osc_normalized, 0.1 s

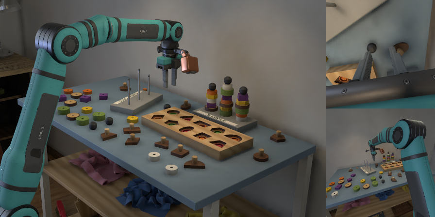R 735 396 928, 1 0 -100, 91 42 0, 36. Camera 119 -1397 1512, 29 89 -34, 95 -31 1

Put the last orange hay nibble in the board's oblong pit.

[0.013, 0.149, -0.020, 0.000, 0.000, 0.000, 0.34]
